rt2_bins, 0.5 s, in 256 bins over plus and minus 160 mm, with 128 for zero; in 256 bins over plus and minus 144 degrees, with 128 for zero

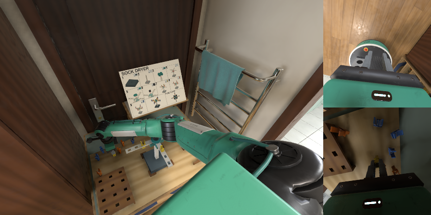R 673 -102 882, 0 0 -100, 97 -23 0, 11. L 5 402 704, 0 0 -100, 100 3 0, 30. Base. Head -38 42. Camera 120 -51 1657, 59 -46 -66, -61 -79 0

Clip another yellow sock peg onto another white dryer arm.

0 109 90 203 128 128 107 238 128 128 128 128 128 128 186 128 128 128 128 128
